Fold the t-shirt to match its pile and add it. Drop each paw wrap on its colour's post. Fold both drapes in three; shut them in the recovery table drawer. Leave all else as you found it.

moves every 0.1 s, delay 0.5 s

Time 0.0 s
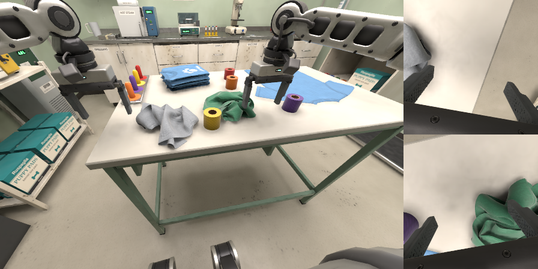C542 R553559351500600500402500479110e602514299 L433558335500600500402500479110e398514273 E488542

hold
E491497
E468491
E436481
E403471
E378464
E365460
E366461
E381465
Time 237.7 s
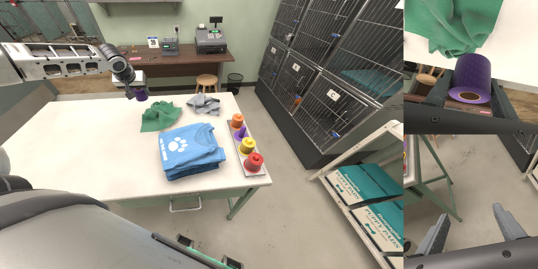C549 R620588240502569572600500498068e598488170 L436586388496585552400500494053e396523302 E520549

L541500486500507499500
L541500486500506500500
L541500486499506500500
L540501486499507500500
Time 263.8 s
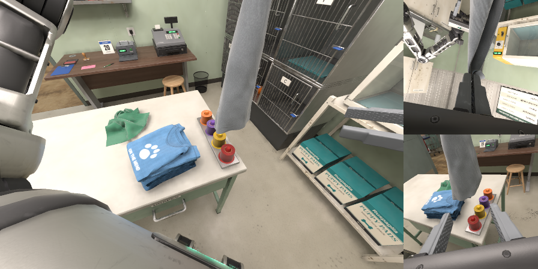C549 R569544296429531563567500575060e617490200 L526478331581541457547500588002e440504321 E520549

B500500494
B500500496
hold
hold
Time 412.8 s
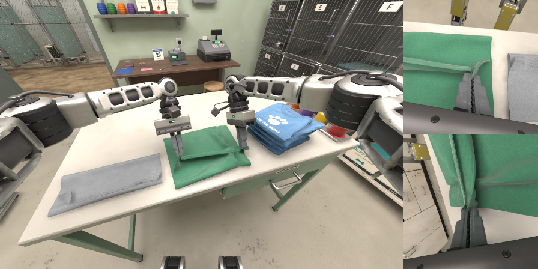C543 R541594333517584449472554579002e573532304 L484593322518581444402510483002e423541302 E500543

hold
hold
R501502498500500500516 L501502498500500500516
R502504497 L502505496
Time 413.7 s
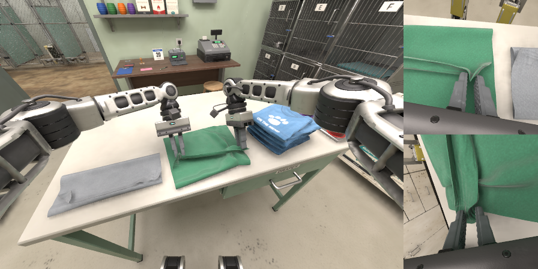C543 R541596334517582446474557578018e570534305 L484596323519580443402510482018e425543303 E500543

R494499521509500503500 L493499514505500502500e501491501
R494500520510500504500 L493501514506500502500
R494501519510500503500 L494501514506500502500
R495500517510501503500 L494500512507500502500
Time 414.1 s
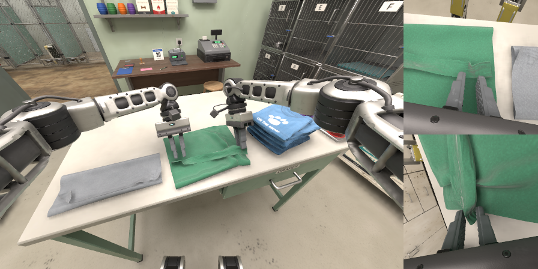C543 R540596335517584448474555579018e570534305 L484596325519580443402510482018e425544303 E500543

R495499515510503503500 L495499510508500502500
R495497513510507502500 L495497510510500503500
R495496512511509501500 L495496510511500504500
R495493512511510501500 L495494509511500504500
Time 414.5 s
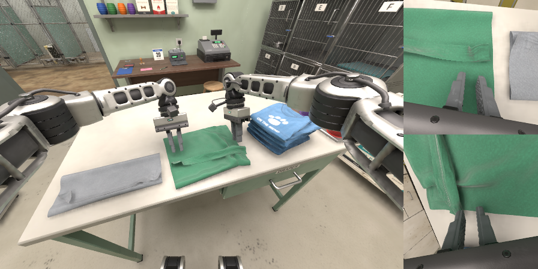C543 R538596344513591460472542586018e568533305 L481596331516585450402509483018e426540303 E500543

R494491511510510502500 L495491508511500504500
R494489509510510502500 L495490507511500504500
R494489507510510501500 L496489506511500504500
R496490505508508501500 L497491505509500503500
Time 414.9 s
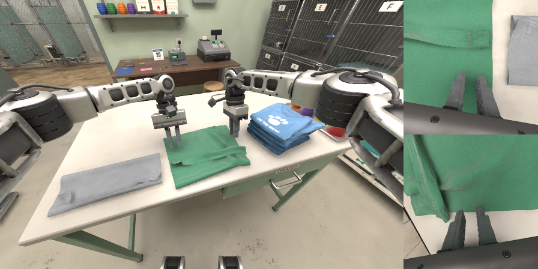C543 R536595350508596473477528593018e569531305 L478595336513592462402507484018e424538303 E500543

R497493503505505501500 L498493503506500502500
R499496502503503501500
R500499501501501500500 L500499501501500500500
R500500500
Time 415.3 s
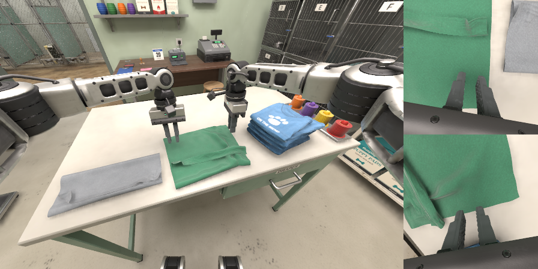C543 R533591355503599488491512599018e574527304 L476591339507597478401504485018e420534302 E500543

hold
hold
hold
R500501500
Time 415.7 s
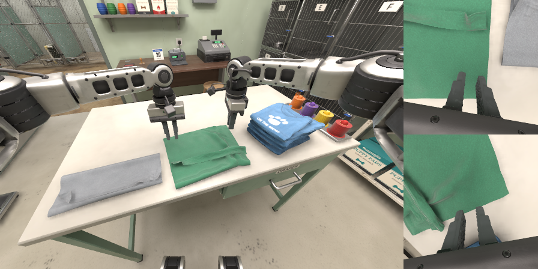C543 R532588356501600495498505600018e577524303 L476589340505599485401502485018e418531301 E500543

hold
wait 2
R500500494500503500540 L503500495500499500540
R500500487500508500540 L506500489501499500540
R501500482501512499532 L509500485501498501534e498496499
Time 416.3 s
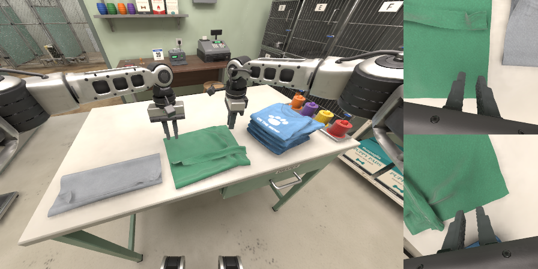C543 R532589356502600495498505600018e576524303 L476589340505599486401503485018e418531301 E500543

R500500479501514499500 L511500483501498501500e500495500
R500500478500515499500 L512500482501498501500
R500500478500515499500 L511500482501498500500
R500500480500515500500 L511500483501497500500
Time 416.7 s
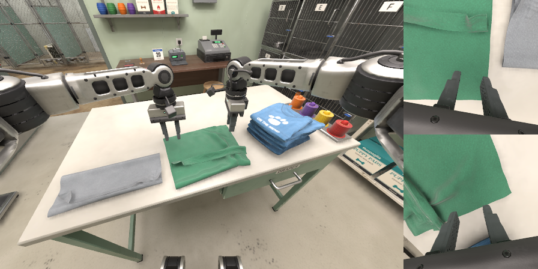C543 R532589354501600495501505600054e577524303 L477589339505599486401503485047e418531301 E500543

R500500481500516500500 L510500484501497501500
R500500482500516499500e507493496 L510500485501498501500
R500500483500515499500e506492496 L509501486501498500500
R500500484500515499500 L508501487501498500500
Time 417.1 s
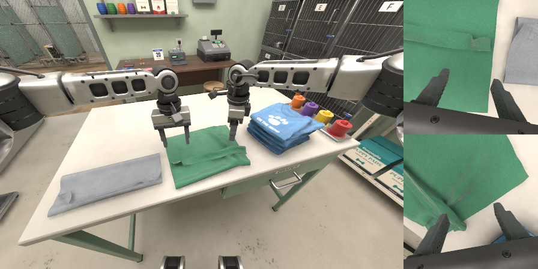C543 R532589345502600496522504597070e583522301 L481589331504599488402501482066e417530301 E500543

R501501485500515499500 L507501488501498501500
R500501486500515499500 L507500489501498501500
R500501487500515500500 L506500490501497501500
R501501489500516500500 L505501491
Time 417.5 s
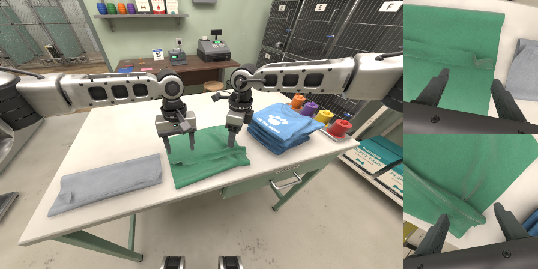C543 R532589337502600496545503589070e588520299 L486589324503599490402501478066e418529301 E500543

R501501490500516499500 L505501491501498500500
R501501491500515499500 L505501492501498500500
R501501492500515499500 L504501493501498501500
R501501493500515499500 L503501494501497501500
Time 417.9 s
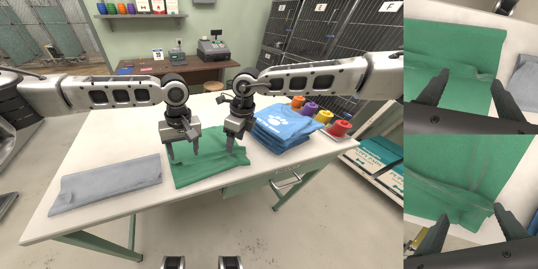C543 R532589331502600496564502577070e591518297 L489589319503600492403500475066e419529301 E500543

R501503494500514499500 L502503495
R501511495500510499500 L501511497501499500500
R501520496 L501520497
R501522497500501500500 L501522498
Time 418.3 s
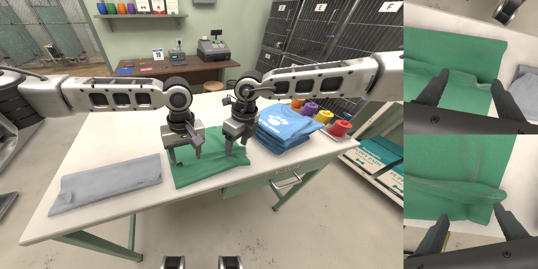C543 R532590326502600496580501560070e593517296 L491590316502600493404500471066e420529302 E500543

R501519498 L500519499e502505501
R500511499 L500511499e502502500
hold
L500500500
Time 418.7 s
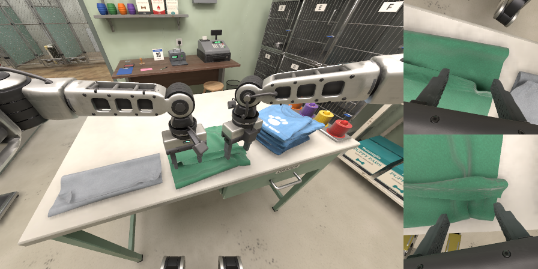C543 R533593324503600495589500545070e594518295 L492593314502600495405500469066e420530302 E500543

hold
hold
R499500504 L499500503
R498501508 L498501506
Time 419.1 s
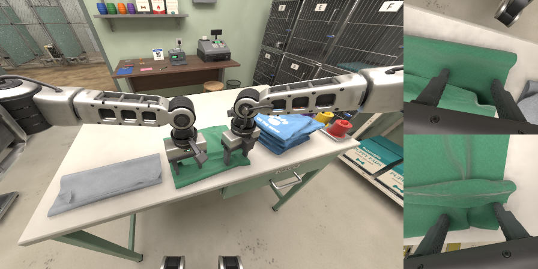C543 R533599323503600495590500544070e593521296 L492600313502600495405500469066e421533302 E500543

R496501511 L496501510
R495500514 L495501512
R494500516 L495500513
R494500516 L496500514
R494500516 L496500514
R495500516e488499505 L495500514
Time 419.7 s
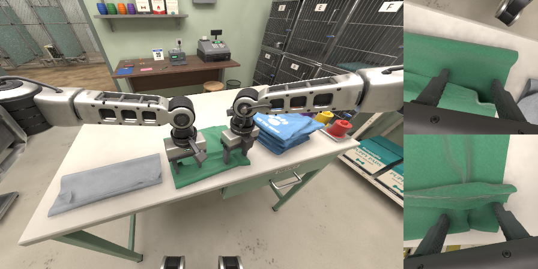C543 R533600325503600495590500544070e592522297 L491600314502600495405500469066e421533302 E500543

R495501516 L495500515
R495500517 L495500516
R494500516 L495500515
R494499516 L495500515
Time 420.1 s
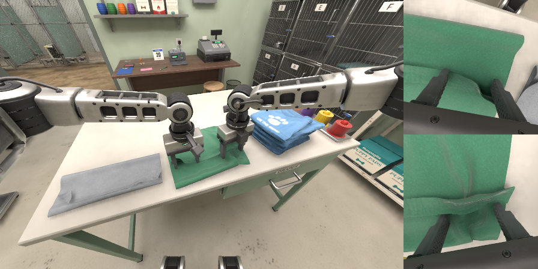C543 R530600331503600495590500544070e588523299 L489600320502600495405500469066e420533302 E500543

R495499515 L495500514
R496499513 L496499512
R496497512 L497496511
R496493511 L497492510
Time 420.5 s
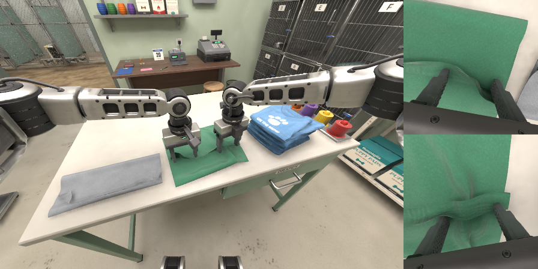C543 R528600338503600495590500544070e583524301 L487600326502600495405500469066e421534302 E500543

R496488510 L497488509
R497485510 L497486508
R498487507 L498487506
R499491504 L499491503
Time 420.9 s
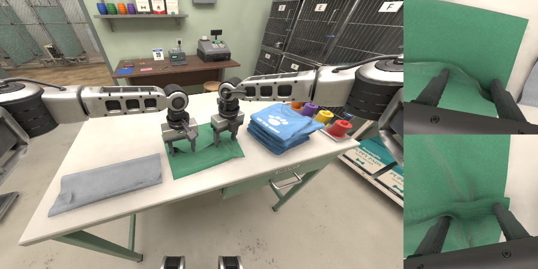C543 R526600345503600495590500544070e578525303 L485600332502600495405500469066e421534302 E500543

L500495502
R499499501
L500500500
R500500500
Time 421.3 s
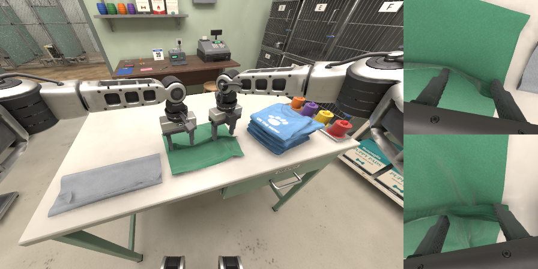C543 R524595350503600495590500544070e574524304 L484595337502600495405500469066e421532302 E500543

hold
hold
hold
hold
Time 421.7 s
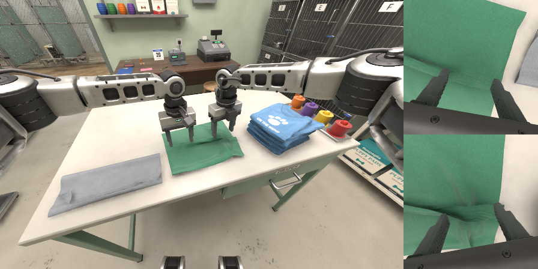C543 R524593351503600495590500544070e573523304 L484593338502600495405500469066e422531302 E500543

hold
R499500507502501501467 L496500505502499501471
R499499515505502503500 L491500510503499501500e497496499
R498499523508503504500 L486500515504500501500e495494498
R498500528510504504500 L484499519506500502500
R497500530511505504500 L482500521506500503500
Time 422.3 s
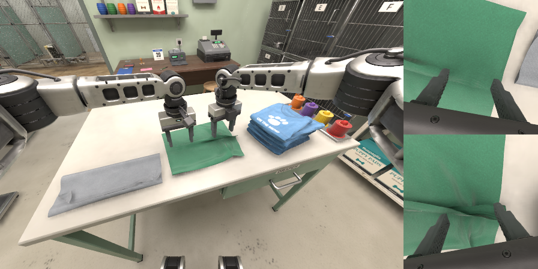C543 R524593351503600495590500544070e573523304 L484593337502600495405500469066e422531302 E500543

R497499531511505504500 L482499521506500502500
R497499531511504504500 L482499520507500502500
R497499529510504505500 L483499519507500502500
R498499523508504504500 L486500516505500502500
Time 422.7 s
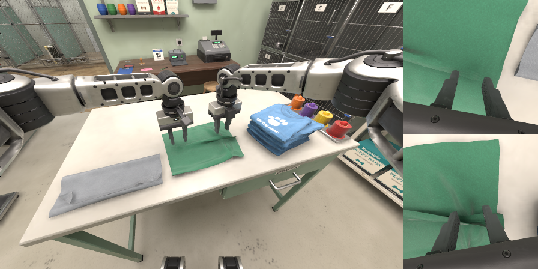C543 R524593357499600502591500542037e573524304 L480593341500600499405500468037e420530302 E500543

R498500516506503502500 L491500511503500501500
R498500508504501501500 L495500505
R500500502
L500500500
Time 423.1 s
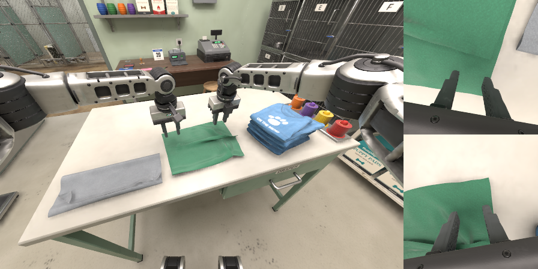C543 R522592370494598519593499535037e571526305 L472592350497600509405500468037e418529301 E500543

hold
L500501500
R499503501 L500503501
R499507501 L500506503
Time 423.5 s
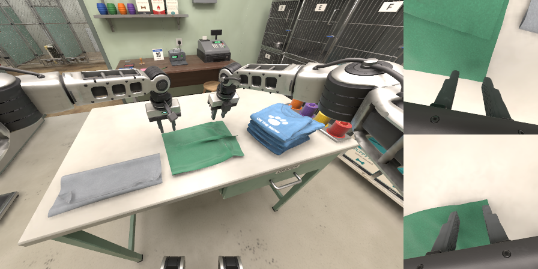C543 R521592377491596528595500532037e569527305 L468592355496599514405500468037e417529300 E500543

R499511501 L500510505
R500512502 L500513506
R500513502 L499514506
R500513502 L499513506
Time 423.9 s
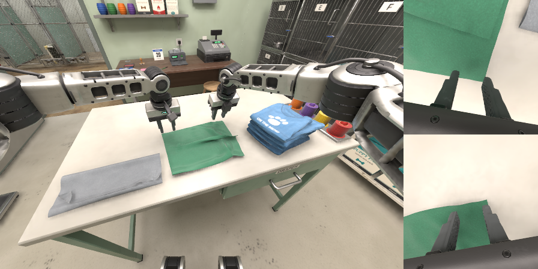C543 R522592377491596528595500532037e569527305 L468593356495599514405500468037e417529300 E500543

R500510501 L499510504
R499507500 L500506503
R499503500 L500503502
hold
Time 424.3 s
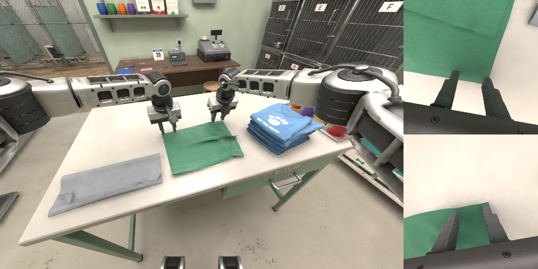C543 R521597378491596528595500532037e568529305 L468597358495599514405500468037e418532301 E500543

R500502501
hold
hold
R498502499500500500492 L502502501500500500492
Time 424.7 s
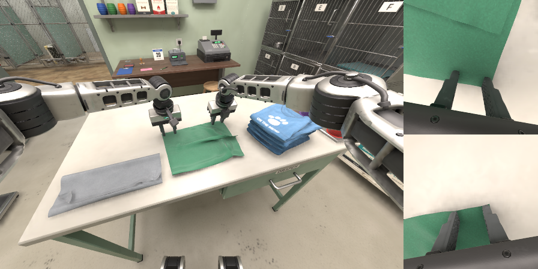C543 R521600379491596528595500532037e567532306 L468601360495599514405500468037e420534302 E500543

R497502499 L503502501
R496502499 L504502501500500500492
R496502499499500500492 L504502501500500500492
R495502498 L504502502500500500492
R496502498500500500492 L504502502500500500492
R496502498 L504502501500500500493
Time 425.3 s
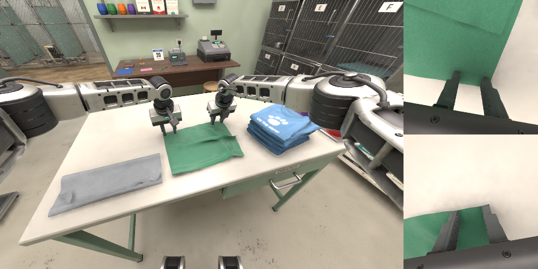C543 R521600378491595528595500532029e567532306 L468601360496599514405500468029e420534302 E500543

R496502499500500500494 L504502501500500500495
R495502499 L504502501500500500496
R496502499499500500497 L504502501500500500497
R497502499 L503502501
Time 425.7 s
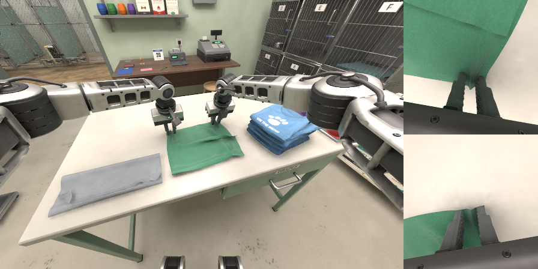C543 R519600378491596528595500532013e566532306 L470601360495599514405500468013e422534303 E500543

hold
L500502500500500500497
hold
hold
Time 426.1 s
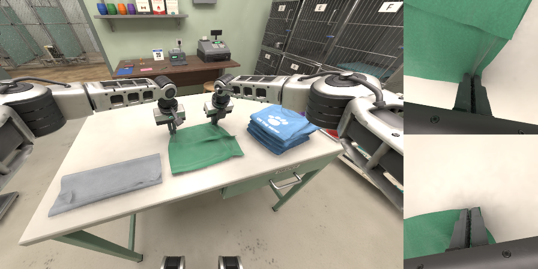C543 R517600378491595528595499532003e565532306 L471601361495599514405500468002e423534303 E500543

hold
R500496498501500501500 L501497498501500501500e499493500
R501490496502500501500 L501490497502500501500
R502483494503500501500 L502482495503500501500
R503480493503500501500 L502479492504500501500
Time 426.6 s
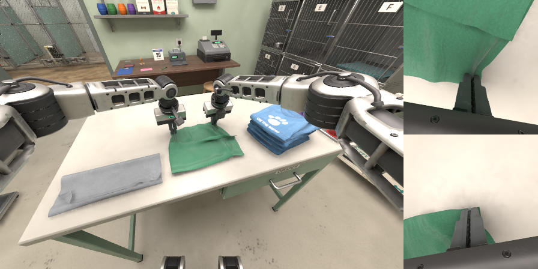C543 R517600377491596528595500532003e564532306 L472601361495599514405500468002e424534303 E500543

R503480490503500501500e516481496 L503480491505500502500
R504481488504500502500 L503482489505500502500
R505482486505500502500 L504483486506500502500
R505483484505500502500 L505483485506500502500
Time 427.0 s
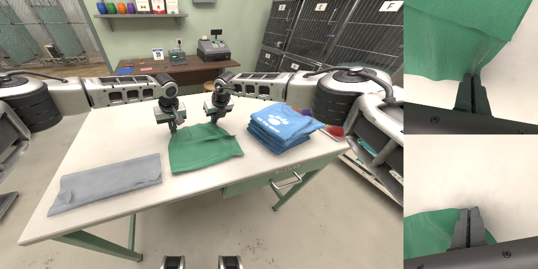C543 R517597376490595530595500532003e567530305 L472597360494598516405500468002e423532303 E500543

R505483481504500501500 L506484483506500502500
R507485480504500501500 L506485482506500502500
R507487480504500501500 L506488481506500503500
R507490480504500502500 L506490481506500503500
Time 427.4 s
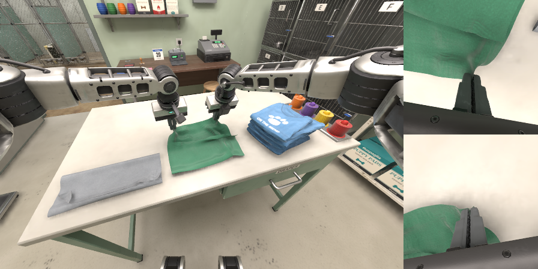C543 R519589371488593536595500532003e575522304 L473589356492597524405500468002e420527302 E500543

R506493480505500502500 L506494481506500502500
R506496480505500502500 L506497481506500502500e501491499
R507500480505500501500 L506500480506500502500
R508504479505500501500 L507503480507500502500
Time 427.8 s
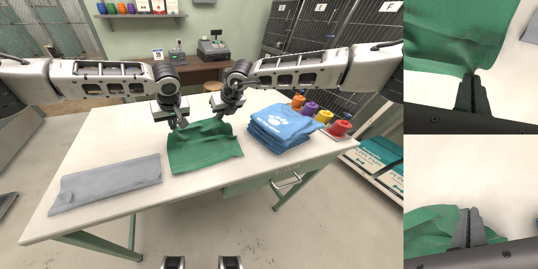C543 R521582363486590542595500532003e584516299 L476582348489594534405500468002e417522300 E500543

R507506479505500502500e516500490 L507506480507500503500
R506507479506500502500 L507507480507500503500
R507509480506500502500 L507508480507500503500
R507511480505500502500 L507510480507500503500
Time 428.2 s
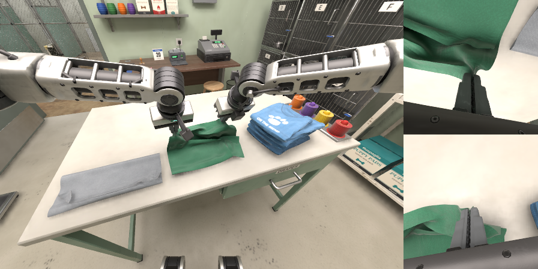C543 R524579354484586549595500531003e593513294 L479580340486589542405500468002e417519299 E500543

R506511481505500502500 L506510481507500502500
R506512483505500501500 L505511482507500502500
R505513484505500501500 L505513484506500502500
R505515485504500501500 L506515485505500502500
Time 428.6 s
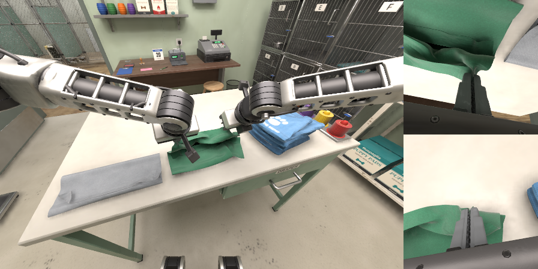C543 R527582345482581556595500532003e600513290 L482582331483584552405500468002e420519301 E500543

R505517486504500502500e507514496 L505516485505500502500
R504518487504500502500 L504517486505500502500
R503515490503500501500 L503514489504500502500e520510503
R502511493502500500500 L503510493503500501500
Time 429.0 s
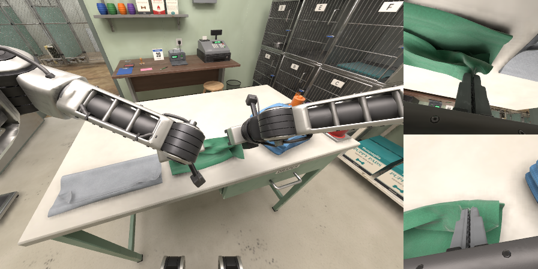C543 R530587337480575562595500531003e606519287 L484587323480577561405500468002e427521303 E500543

R501505497 L502505497
L500502499
hold
hold
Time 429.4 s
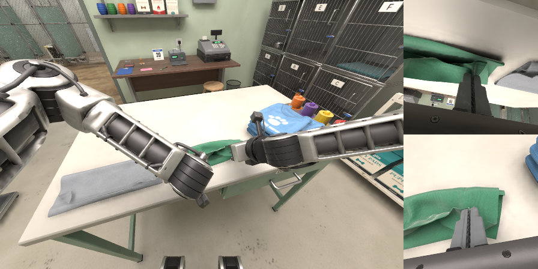C543 R531594331478571567595500532003e609526285 L486594316478571566405500468002e436527306 E500543

R500495503 L499495502
R500489506499500500500 L497489504498500500500
R500483509498500500500 L496483506497500500500
R500480511498500499500 L495480508497500499500
R498481513497500499500 L494481510497500499500
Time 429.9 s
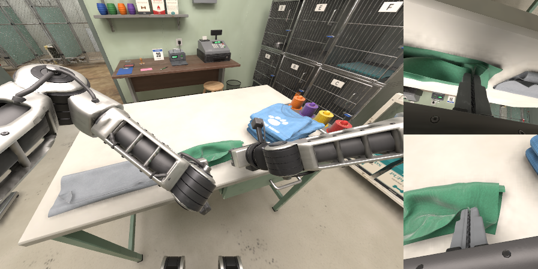C543 R532596330478570568595500531003e610528285 L487596315477570568405500468002e439529306 E500543

R496483514497500499500e493481503 L494483512496500499500
R496485516496500498500 L495485515495500498500e482485493
R495487517495500498500 L495487516493500497500
R494487518494500498500 L494487518492500497500
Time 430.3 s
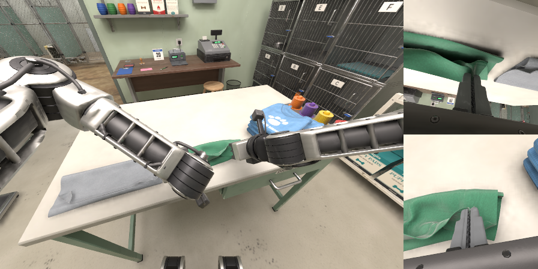C543 R532591333478571566595500531003e610525284 L485591317478572566405500468002e436526306 E500543

R493488519494500498500 L493488520492500497500
R493490520494500498500 L493491521492500497500
R493493520494500498500 L493493521492500498500
R493496520494500498500 L493496520493500498500
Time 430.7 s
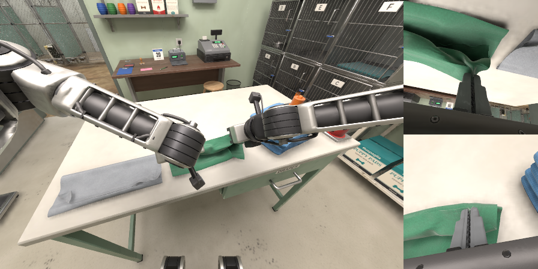C543 R530583339480575562595500531003e607517285 L483583323480577561405500468002e428519303 E500543

R493499520494500498500e481495511 L493499520493500497500
R493503520494500498500 L493504520492500497500
R493506520494500498500 L493507520492500497500
R493510520494500498500 L493510520492500497500
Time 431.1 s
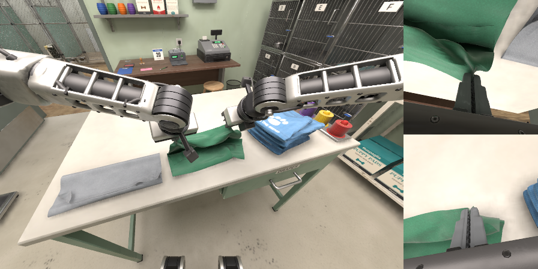C543 R528578348482582555595500531003e601512289 L480578331483585550405500468002e420517300 E500543

R494512520494500498500 L494511520492500497500
R494512520494500498500 L494512519492500498500
R494512519494500498500 L494512519492500498500
R494513517495500498500 L494513518493500497500
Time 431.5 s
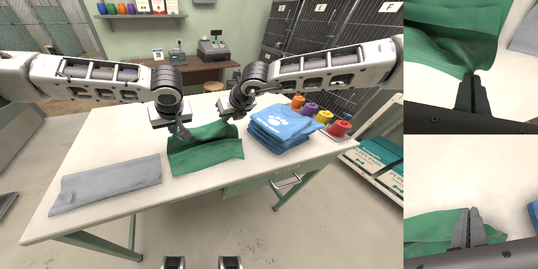C543 R524579357484587547595500531003e593511294 L477579340487591540405500468002e416519299 E500543

R494514517495500498500 L494514517494500497500
R494515517495500498500 L495515516494500498500
R495515516496500498500 L495516515494500498500e509507504
R497513512497500499500 L496513512496500499500
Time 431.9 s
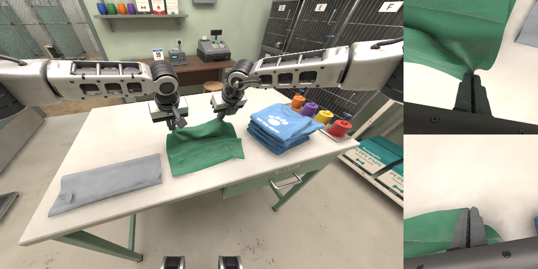C543 R522584365487592538595500531003e584515299 L474584349490595528405500468002e416523300 E500543

R497509507498500499500 L497509508497501499500
R499505503
L499501501
hold
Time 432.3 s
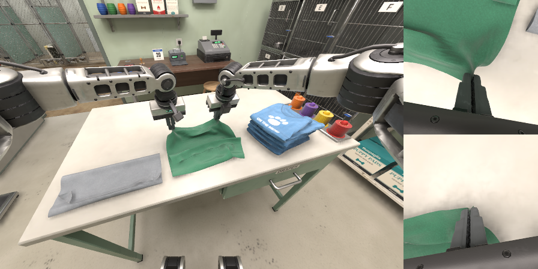C543 R519590373490595530595500532003e574522304 L472590356494598518405500468002e419528301 E500543

L500500500
hold
hold
hold
